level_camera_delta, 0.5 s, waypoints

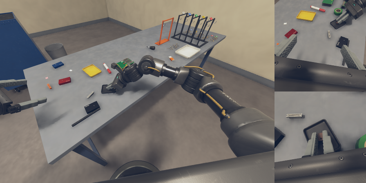R -174 463 447, -76 64 14, 19 0 98, 14. L -397 292 259, 36 52 77, 80 25 -54, 110. Camera 487, 0 75 66, 100 0 0

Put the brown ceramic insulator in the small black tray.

R501505500500500500515 L500500500500500500500
